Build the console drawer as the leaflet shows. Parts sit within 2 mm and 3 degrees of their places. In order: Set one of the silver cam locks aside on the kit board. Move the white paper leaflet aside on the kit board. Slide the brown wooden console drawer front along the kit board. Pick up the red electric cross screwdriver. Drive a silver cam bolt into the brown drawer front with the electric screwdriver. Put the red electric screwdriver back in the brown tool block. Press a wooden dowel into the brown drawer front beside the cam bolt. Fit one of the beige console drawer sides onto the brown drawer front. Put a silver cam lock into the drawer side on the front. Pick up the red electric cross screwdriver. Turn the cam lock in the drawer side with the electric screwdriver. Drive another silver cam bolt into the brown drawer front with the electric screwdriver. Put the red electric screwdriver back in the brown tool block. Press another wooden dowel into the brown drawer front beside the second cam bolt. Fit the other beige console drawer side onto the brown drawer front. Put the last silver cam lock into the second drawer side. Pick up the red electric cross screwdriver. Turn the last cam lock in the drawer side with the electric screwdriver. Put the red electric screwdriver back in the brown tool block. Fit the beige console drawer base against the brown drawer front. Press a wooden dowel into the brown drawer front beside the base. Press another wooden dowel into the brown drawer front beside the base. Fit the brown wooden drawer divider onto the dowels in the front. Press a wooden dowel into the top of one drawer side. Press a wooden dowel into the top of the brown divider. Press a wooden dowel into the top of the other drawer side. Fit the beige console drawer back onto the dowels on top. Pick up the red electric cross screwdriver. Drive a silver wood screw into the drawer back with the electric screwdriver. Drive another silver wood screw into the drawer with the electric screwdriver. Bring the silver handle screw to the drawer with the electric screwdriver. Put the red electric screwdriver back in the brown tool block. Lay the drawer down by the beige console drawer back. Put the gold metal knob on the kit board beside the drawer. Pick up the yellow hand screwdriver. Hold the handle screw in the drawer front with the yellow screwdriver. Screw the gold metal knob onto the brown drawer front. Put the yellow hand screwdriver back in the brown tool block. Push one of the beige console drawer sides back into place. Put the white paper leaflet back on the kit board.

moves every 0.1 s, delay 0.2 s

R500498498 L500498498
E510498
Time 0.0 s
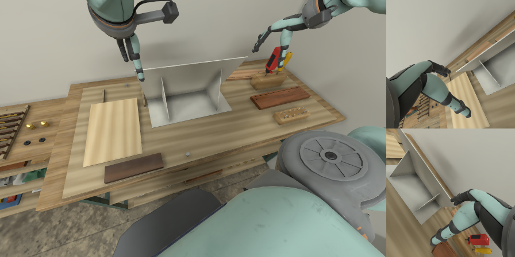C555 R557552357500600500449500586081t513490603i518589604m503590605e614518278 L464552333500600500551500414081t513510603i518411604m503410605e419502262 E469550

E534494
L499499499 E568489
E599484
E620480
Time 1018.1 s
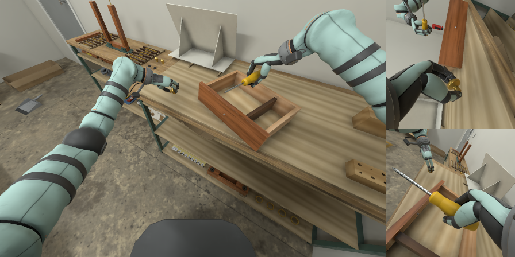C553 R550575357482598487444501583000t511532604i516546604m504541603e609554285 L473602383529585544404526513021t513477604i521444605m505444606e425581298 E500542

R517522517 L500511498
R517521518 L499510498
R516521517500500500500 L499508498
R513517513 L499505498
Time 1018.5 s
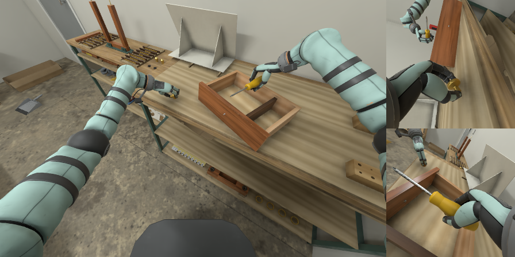C553 R558585366482598487444501583000t511532604i516546604m504541603e607560287 L473609383530585544405526514021t513477604i521444605m505444606e426583298 E500542

R509511509501500500500 L499502499
R504504504 L499500498
L499500498
R499498499
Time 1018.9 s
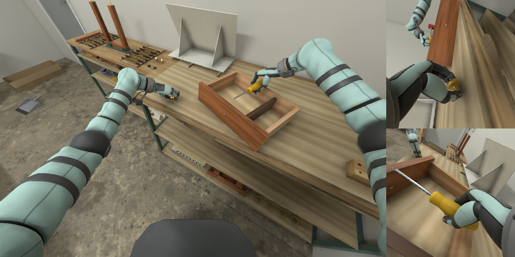C553 R564593372482597487444501583000t511532604i516546604m504541603e603563289 L473611383530585544404526514021t513477604i521444605m505444606e427584298 E500542

Rt502515495i501487495
L499498498
hold
hold
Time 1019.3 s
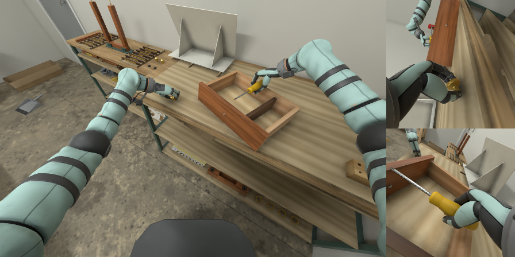C553 R564593372482598487444500583000t511532603i518545604m504541603e603564289 L473611383530585544405526514021t513477604i521444605m505444606e427584298 E500542

hold
L499498498
Rt505515495
Lt503482494i498509497
hold
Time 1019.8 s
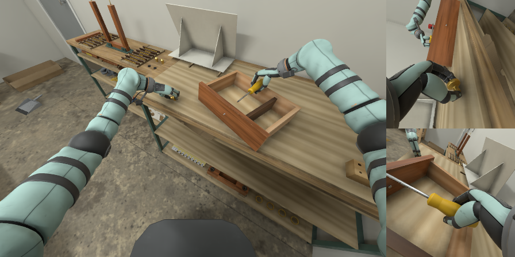C553 R564593372482598487444500583000t510533603i519545604m504541603e603564289 L473611383530585544404526514021t513477604i521444605m505444606e427584298 E500542

Lt503483495i498508498
Lt501492498i500504499m500504498
Lt499500500i501500500m500499500
Lt499501500i501500500
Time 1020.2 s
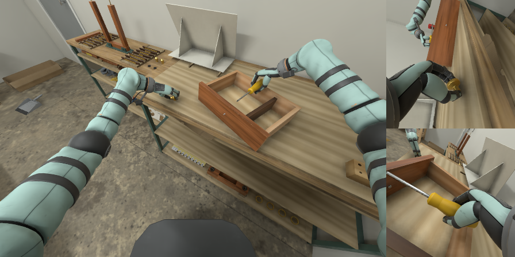C553 R564593372482598487444500583000t511532604i519545604m504541603e603564289 L473611383530585544404526514021t514477604i520444605m505444606e427584298 E500542

Lt499502500i500499500m500498500
Rt505515495 Lt500502500i500498500m500498500
Lt500503500i500497500m500497500
Lt500507500i500493500m500494500
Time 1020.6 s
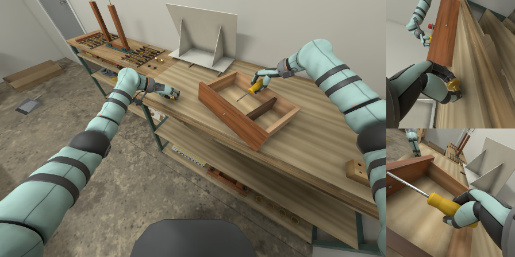C553 R564593372482598487444500583000t511532604i519545604m504541603e603564289 L473611383529585544404526514025t513479604i521442605m505441606e427584298 E500542

Lt500506500i499495500
Lt500506500
hold
Rt505515494 Lt500504500
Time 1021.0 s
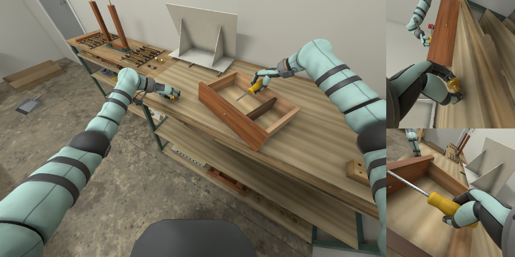C553 R564593372482598487444500583000t512532604i519545604m504541603e603564289 L473611383530585544404526514035t512484604i520436605m505436606e427584298 E500542

hold
R499502499 L499495498t501508500i500496500m500496500
R498509499 L499490499t501509500
R498513498 L499485499t501504500i500496500
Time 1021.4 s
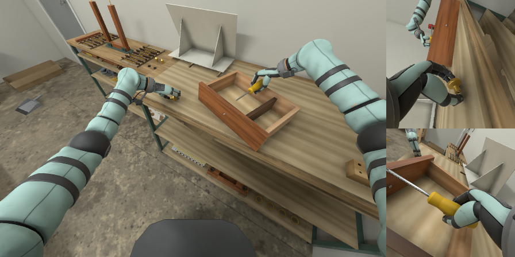C553 R564593372482598487444500583000t512533603i519545604m504541603e603564289 L473611383529585544404526514038t512486604i520436605m505435606e427584298 E500542

R499513498 L500483498t500499500
R499513498 L501484498501496501500
R499513498 L502488498501491503500
R499514498 L503492497502486504500
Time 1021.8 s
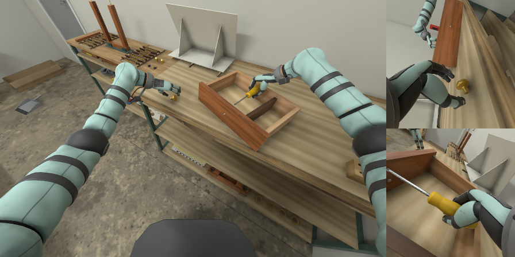C553 R563600372482598487444500583000t512533603i519545604m504541603e603567288 L473604383528585545404525511047t513491604i520431605m505431606e425583298 E500542

R498513499t505514495i497487494 L504496497502484504500
R498510499 L504497497502483505500
R499506498 L504498497502483505500
R499504498i502489496 L505498497503483505500
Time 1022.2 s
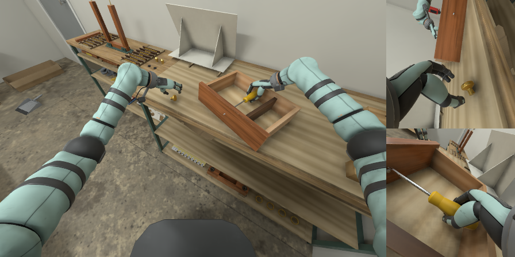C553 R563606372482598487444500583000t513533603i516545604m504541603e602570288 L474603383513585551402519492046t513490604i520431605m505431606e422587295 E500542

R498503498 L505498498503483505500
R499501498 L505498498502482505500
Rt501515495 L505498498502482505500
L504498498502483506500
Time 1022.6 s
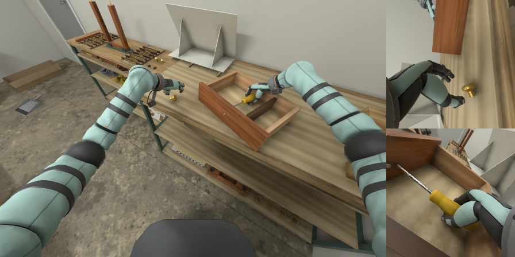C553 R563609371482598487444500583000t515532603i518545604m504541603e602572288 L476603383489583554407512464046t513490604i520431605m505431606e423591293 E500542

L504498498502483506500
L505498499502482506500
L505499499502482505500
L504499498502483505500
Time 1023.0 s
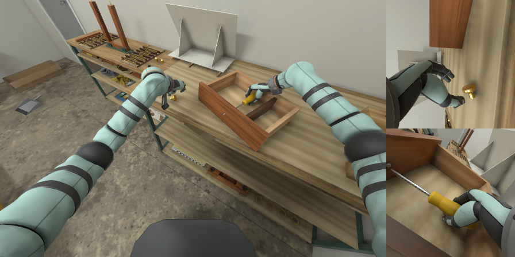C553 R563609371482598487444500583000t513532603i519545604m504541603e602572288 L477602382468580551420505441046t513490604i520431605m505431606e429592294 E500542

L504498498502483506500
L504498499502482506500
L505498499502482506500e521489507
L505498499502483506500e521486507
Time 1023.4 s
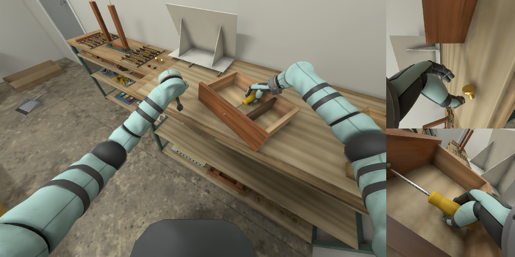C553 R563609371482598487444500583000t513532603i519545604m504541603e602572288 L479602382449575542438501422046t513490604i520431605m505431606e440591294 E500542

L503499500502483505500
L504498499502483505500
L504499499502483506500
L502501499502485505500
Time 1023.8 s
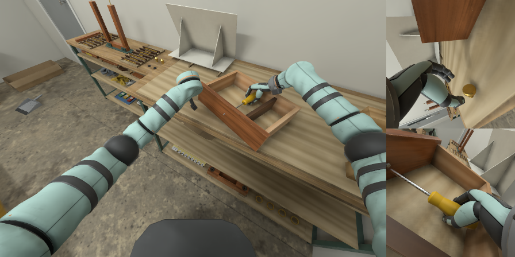C553 R563609371482598487444500583000t513532603i519545604m504541603e602572288 L480602382435570530458500409046t513490604i520431605m505431606e447587296 E500542

L500505499502488504500
Rt505515495i498488495 L499508499501492502500
L498510499
L498508498
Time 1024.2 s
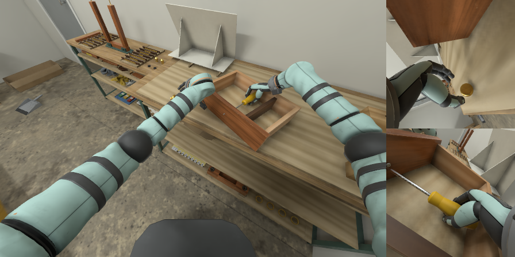C553 R563609371482598487444500583000t513532603i518545604m504541603e602572288 L481605382425564516479500402046t513490604i520431605m505431606e459581297 E500542

L498503498
hold
hold
Rt502515494
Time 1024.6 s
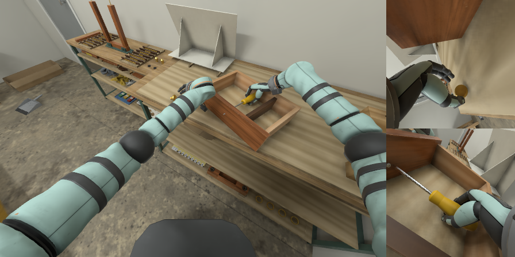C553 R563609371482598487444500583000t514532604i517545604m504541603e602572288 L481607382425564516479500402046t513490604i520431605m505431606e460582296 E500542

hold
L498498499
hold
L498498498
hold
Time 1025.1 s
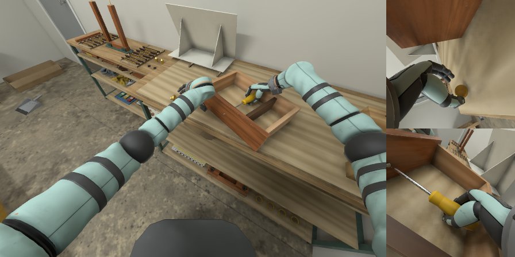C553 R563609371482598487444500583000t513533603i517545604m504541603e602572288 L480607382425564516479500402046t513490604i520431605m505431606e459582296 E500542

hold
L498499498
R498498498 L494501498
R498498497 L489504499501500500500
R498498497 L489504499
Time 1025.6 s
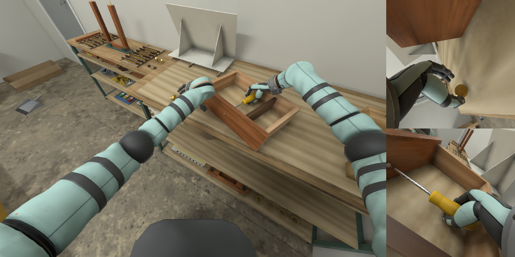C553 R563609371482598487444500583000t513533603i517545604m504541603e602572288 L480608382425564516479500402046t513490604i520431605m505431606e458583296 E500542

R498498498 L491504500
R498498498 L493503500
R498498498 L494503499
R498497498 L496501499
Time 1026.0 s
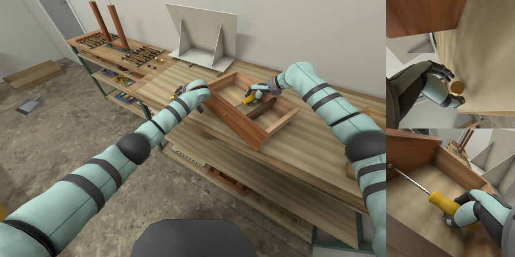C553 R562609371482598487444500583000t513533603i517545604m504541603e602572287 L476610383425564516479500402046t513490604i520431605m505431606e456585296 E500542

R498497498
R498498497
R497498497
hold
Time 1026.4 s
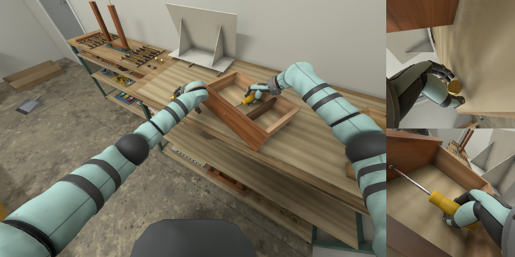C553 R562609371482598487444500583000t513533603i517545604m504541603e602572287 L475611383425564516479500402046t513490604i520431605m505431606e455585296 E500542

hold
hold
Rt503514495
Lt500494500i500506500m500506499
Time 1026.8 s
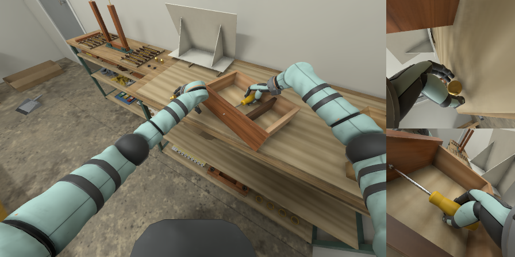C553 R561609370482597487444500583000t512533603i517545604m504541603e602572287 L475611383425564516479500402046t513490604i520431605m505431606e455585296 E500542

Lt500488500i500511500m500512499
Lt500488500i500512500m500512500
Lt500498500i500502500m500502500
Lt500494499i500502499m500502499
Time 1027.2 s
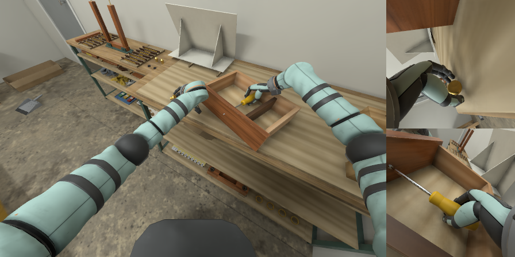C553 R561609370482597487444500583000t512533603i517545604m504541603e602572287 L475611383425564516479500402037t513486604i520436605m505437605e455585296 E500542

Lt501486496i499506498m500506497
Lt502476493i499512497m500512496
Li499512497
L498498498i498514497
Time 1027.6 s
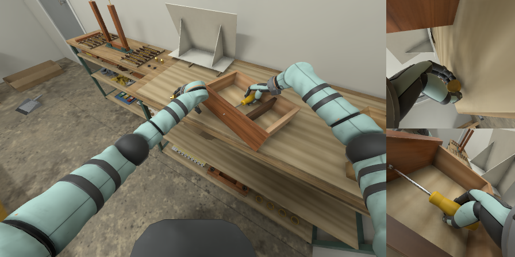C553 R561609370482597487444500583000t512533603i517545604m504541603e602572287 L475611383425564516479500402025t513479604i520441605m505442604e455585296 E500542

Lt503480493i497515496
hold
hold
L499491497500501500500
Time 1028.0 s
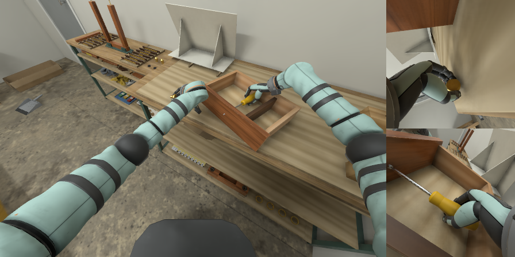C553 R561609370482597487444500583000t512533603i517545604m504541603e602572287 L475611383425564516479500402020t512477604i520441605m505446604e455585296 E500542

L500486496501503500500
L501488493502509501500
L502492490503515502500
L502496488503517502500
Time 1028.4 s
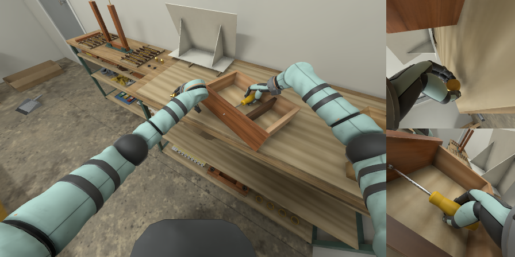C553 R561609370482597487444500583000t512533603i517545604m504541603e602572287 L475609382425564518477501403020t512476604i520441605m505446604e454586296 E500542

L502497488503518502500e471512495
L503496488504518502500e470508496
R498498498 L503496488504518503500e471506496
L502497488503518503500e471504496
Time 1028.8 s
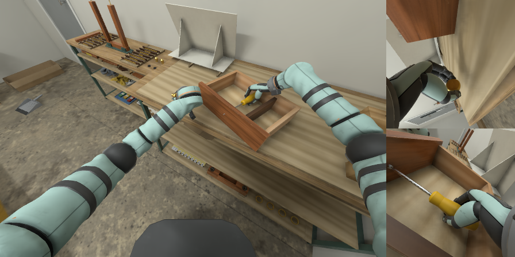C553 R562609370482597487444500583000t512533603i517545604m504541603e602572287 L477607379431560539454504411020t512476604i520441605m505446604e442594293 E500542

L502497488503518502500
L502496489503518502500
L501497489503519502500
L501496489504519502500
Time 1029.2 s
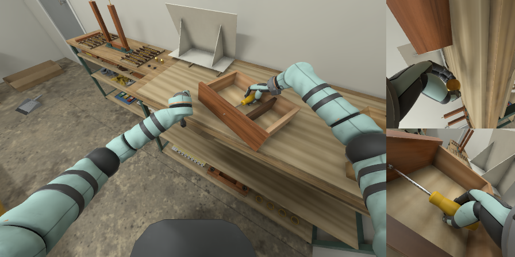C553 R562609370482597487444500583000t512533603i517545604m504541603e602572287 L479605374444554562428506430020t512476604i520441605m505446604e426596290 E500542

L501496490504518502500
L502497490503518502500
L502496490503518502500
L501496490503518502500
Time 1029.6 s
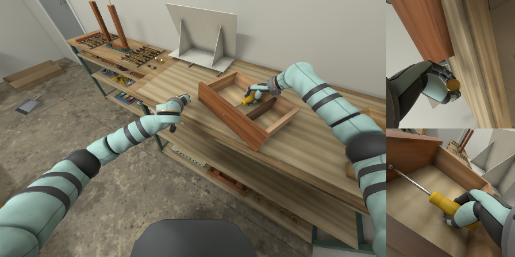C553 R562609370482597487444500583000t512533603i517545604m504541603e602572287 L481604371460549577413506451020t512476604i520441605m505446604e416594288 E500542

L501496490503519502500
L501495491504519502500
L501496491504518502500t504480493m499506498
L501496491503518502500
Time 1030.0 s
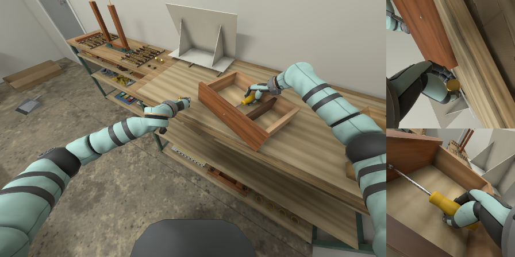C553 R562609370482597487444500583000t512533603i517545604m504541603e602572287 L484603366484544589402504480020t512476604i520441605m505446604e403587287 E500542

L501496491503519502500
L501496491503519502500
L501496491503518502500
L501496492504518502500
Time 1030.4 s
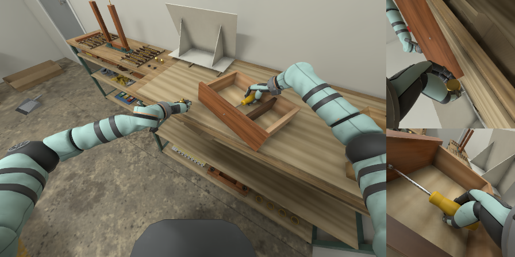C553 R562609370482597487444500583000t512533603i517545604m504541603e603572287 L485603363505539592400502505020t513476604i520441605m504446604e397579287 E500542

L502495492504519502500
L502495492503519502500
L501495492503519502500
L501495492503518502500
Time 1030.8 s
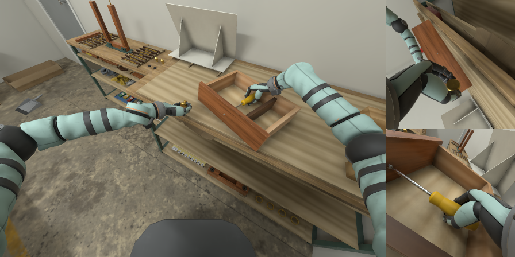C553 R562609370482597487444500583000t512533603i517545604m504541603e603572287 L487602359530535589405497532020t513476604i520441605m504446604e393565290 E500542

L503496492503518502500
L505496491502519501500
L507496489501519500500
L511497488499518498500
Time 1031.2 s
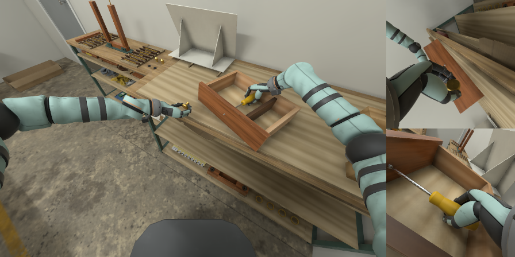C553 R562609370482597487444500583000t512533603i517545604m504541603e603572287 L489600355552532579418493557020t513476604i520441605m504446604e396550294 E500542

L514497487496517496500
L518498486493515493500
L522499485490511491500
L524500486488507489500t502480493i499516495m501505499
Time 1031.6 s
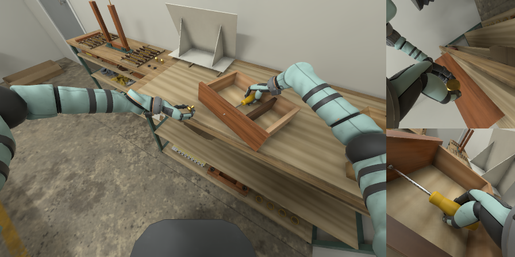C553 R562609370482597487444500583000t512533603i517545604m504541603e603572287 L495600350573531561437496577020t513476604i520441605m504446604e403546298 E500542

L524500487486503488500
L523501487485501489500
L522501487485500489500
L522501489485499489500
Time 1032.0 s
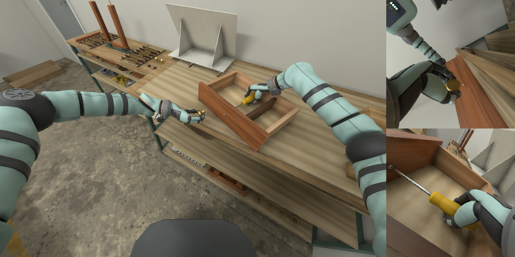C553 R562609370482597487444500583000t512533603i517545604m504541603e603572287 L506600344584528546448520583020t512476604i521442605m505446605e410554301 E500542

L520501492485499489500
L517502496485499488500
L514502499485499489500
L510501502486500490500
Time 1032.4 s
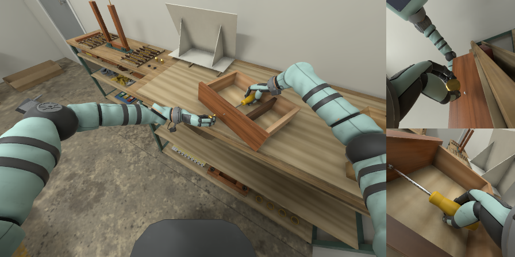C553 R562609370482597487444500583000t512533603i517545604m504541603e603572287 L516601340588524540453547575020t512476604i522442605m505446605e416564302 E500542

L507501503489500491500t505480493
L504500502494499494500
hold
Rt502514496
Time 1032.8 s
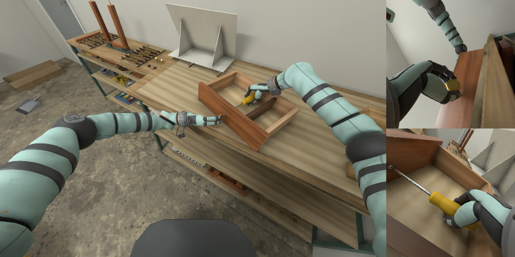C553 R562609370482597487444500583000t512533603i517545604m504541603e602572287 L521603341591518536462568563020t512476604i522442605m505446605e423573301 E500542

hold
L499498498501500501500
L499498498506500505500
L499497498512500509500
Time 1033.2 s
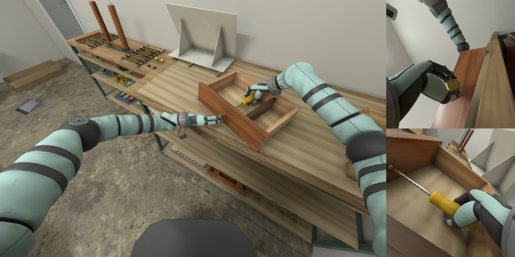C553 R562609370482597487444500583000t511532604i517545604m504541603e602572287 L522603341591518537462569561020t513476604i522442605m505446605e423574301 E500542

L499497498515500511500
L499497499516500511500
L499497499516500511500
L499497498515500511500e500480504
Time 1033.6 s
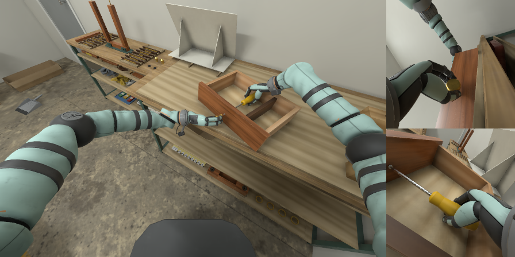C553 R562609370482597487444500583000t511532604i517545604m504541603e602572287 L522603341589522540455555571020t513476604i522442605m505446605e422569302 E500542

Rt504515494 L499497497515500511500
L499497498515500511500t505480493i496516495
L499498498515501511500
L499498498515500511500
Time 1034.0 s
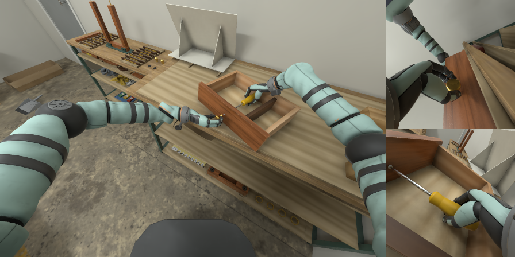C553 R562609371482597487444500583000t511532604i517545604m504541603e602572287 L522603342585527546448528580020t513476604i522442605m505446605e420561303 E500542

L499498498515500511500
L500497498515500511500
L499497498515500511500
L499498497515500511500
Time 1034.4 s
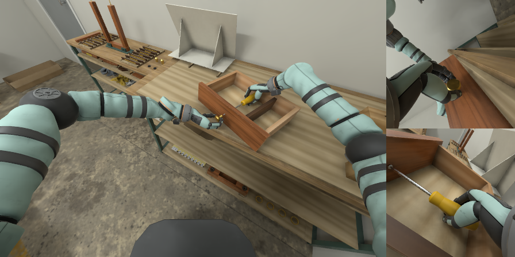C553 R562609370482597487444500583000t512533603i517545604m504541603e602572287 L522603342580529553446497584020t515477604i520441605m505447605e420552304 E500542

L499498497515500511500
L500498498515500511500
L500498498515500511500
L499498498514500510500
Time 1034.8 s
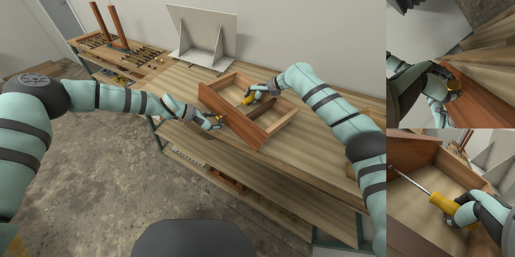C553 R562609370482597487444500583000t512533603i517545604m504541603e602572287 L522603341575529559448472580020t515477604i520441605m505447605e421545305 E500542

L499498498508500506500
Lt501479493
hold
hold
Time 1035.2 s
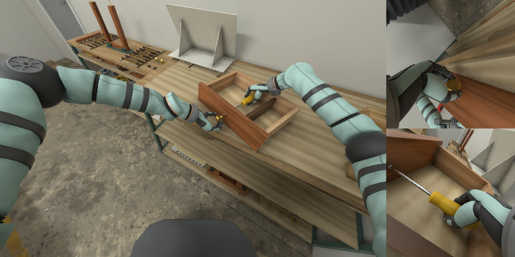C553 R562609371482597487444500583000t512533603i517545604m504541603e602572287 L522603341571528564453450573020t515477604i520441605m505447605e424538305 E500542

L501497499498495503500
L502496500496491506500
L503497500496491506500
L503497501498493504500
